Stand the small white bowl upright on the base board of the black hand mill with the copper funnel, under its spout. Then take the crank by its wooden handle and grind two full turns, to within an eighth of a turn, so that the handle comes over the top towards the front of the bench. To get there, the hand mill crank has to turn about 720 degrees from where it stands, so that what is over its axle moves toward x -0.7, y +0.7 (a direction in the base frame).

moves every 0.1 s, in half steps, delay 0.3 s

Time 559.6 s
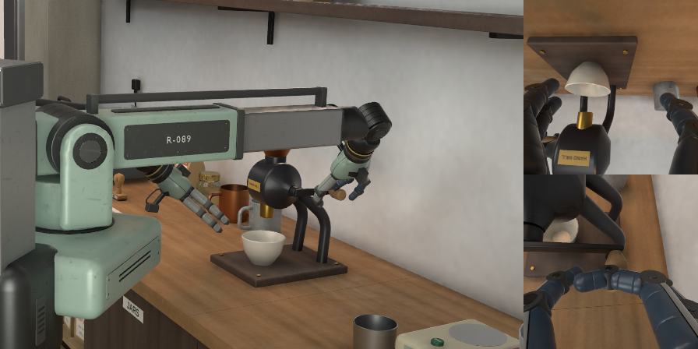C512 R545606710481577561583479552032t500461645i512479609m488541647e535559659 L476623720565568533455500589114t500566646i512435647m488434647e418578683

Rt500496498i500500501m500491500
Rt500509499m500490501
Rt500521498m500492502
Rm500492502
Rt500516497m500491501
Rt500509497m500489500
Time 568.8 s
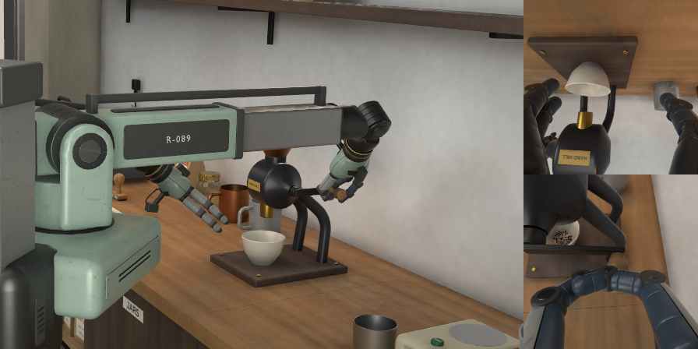C512 R544605710481577561583479552000t500490639i512479606m488516649e535559659 L476623720565568533455500589114t500566646i512435647m488434647e418578683

Rt500484503m500507498
R498500499t500485502m500508499
Rt500489500m500510499
Rt500495499m500511500
Rm500511499
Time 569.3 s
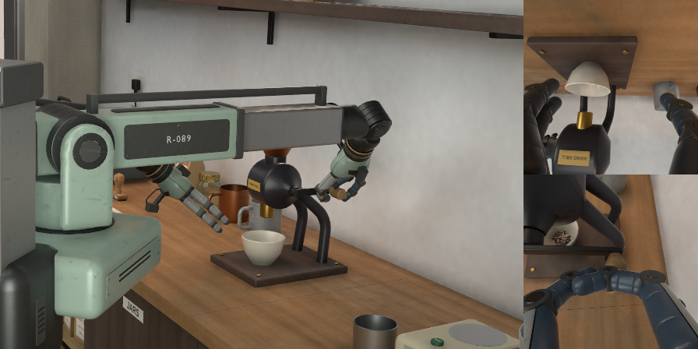C512 R545605711481577561583479552009t500475641i512479606m488523648e535558659 L476623720565568533455500589114t500566646i512435647m488434647e418578683

Rt500502499m500510499
hold
hold
Rt500501499
hold
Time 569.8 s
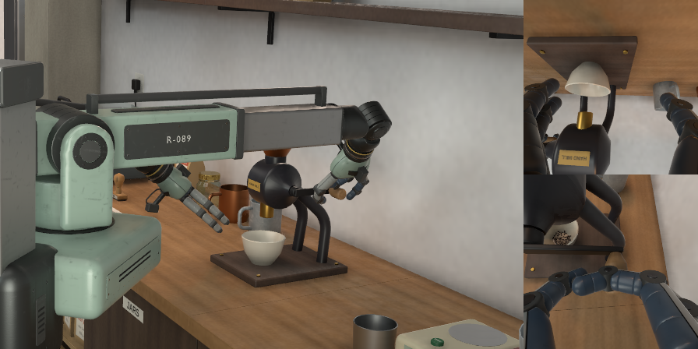C512 R545606710481577561583479552024t500466641i512479606m488537647e535559659 L476623720565568533455500589114t500566646i512435647m488434647e418578683

Rt500501499
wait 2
R500488494
R503476484
R508456467
R513436452
R511420439
R504408434
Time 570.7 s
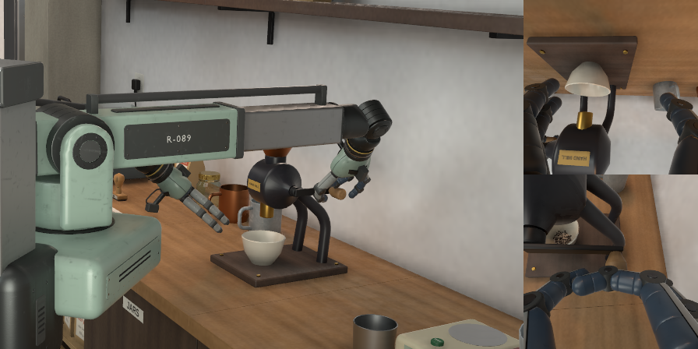C512 R545604710481577561583479552024t500469639i512479606m488541646e535558659 L476623720565568533455500589114t500566646i512435647m488434647e418578683

R494406433
R482406438
R477418446
R479434460
R485456474
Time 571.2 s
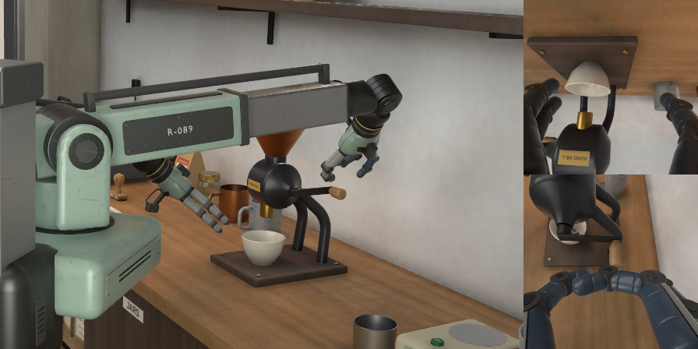C512 R547589698481577561583479552024t500469639i512479606m488541646e536545649 L476623720565568533455500589114t500566646i512435647m488434647e418578683

hold
R496490494
hold
hold
Rt500498502i500506509m500507500
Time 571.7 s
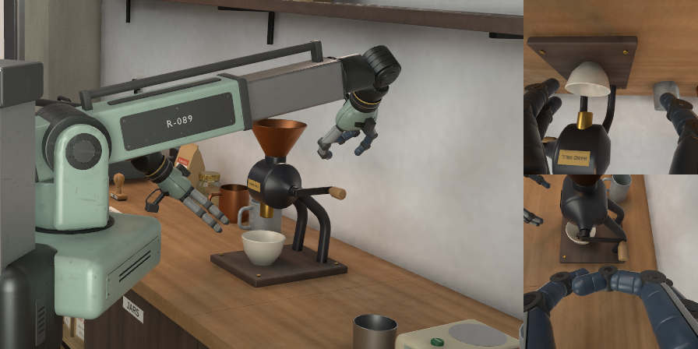C512 R543577690482577561583479552024t500469639i512479606m488541646e533535642 L476623720565568533455500589114t500566646i512435647m488434647e418578683

Rt500475506i500556540m500519500
Rt500463506i500590539m500530500
Rt500466505i500575528m500521501
Rt500481501i500548503m500511500
Rt500489499i500522496m500506499
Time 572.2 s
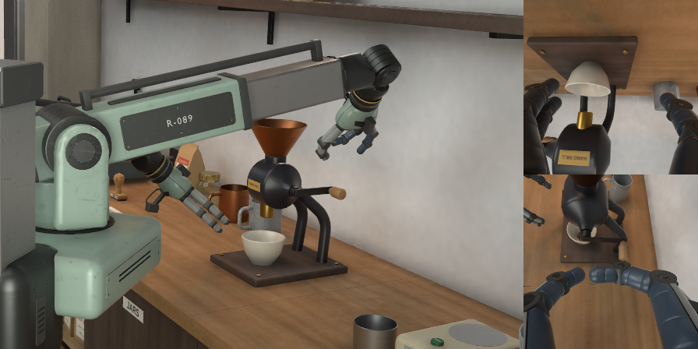C512 R543577690481577561583479552055t500456644i512503635m488553647e533535641 L476623720565568533455500589114t500566646i512435647m488434647e418578683

hold
Rt500497499
hold
hold
hold
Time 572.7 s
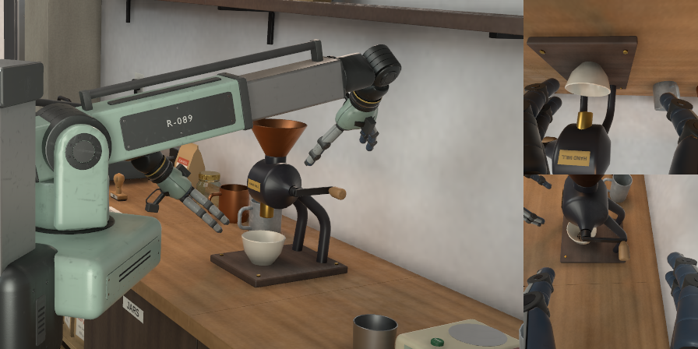C512 R543577690481577561583479552126t500425646i512573647m488573647e533535642 L476623720565568533455500589114t500566646i512435647m488434647e418578683

hold
hold
hold
hold
hold
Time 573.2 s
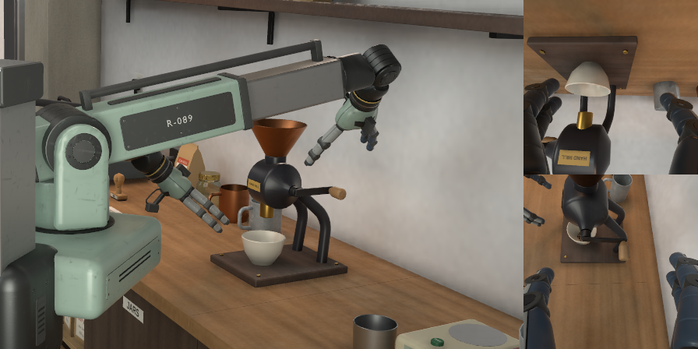C512 R543577690481577561583479552126t500425646i512574647m488573646e533535642 L476623720565568533455500589114t500566646i512435647m488434647e418578683

hold
hold
hold
hold
hold
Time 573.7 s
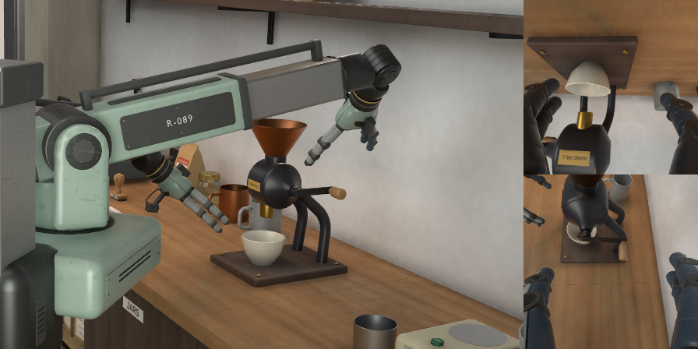C512 R543577690481577561583479552126t500425646i512574647m488573646e533535642 L476623720565568533455500589114t500566646i512435647m488434647e418578683

done
